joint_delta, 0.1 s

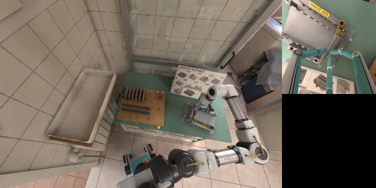R joints 108 110 -89 99 -92 101 126, 312 -615 121, -1 0 -100, 73 69 -1, 5, tips 0 -13 199, 5 5 197, -4 5 198. Torso joints 243. Base. Camera 158 -37 990, 47 -18 -86, -36 -93 -1

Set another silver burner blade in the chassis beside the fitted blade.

R499501498501500497500496t500511496i491493496m509492496 B500500500
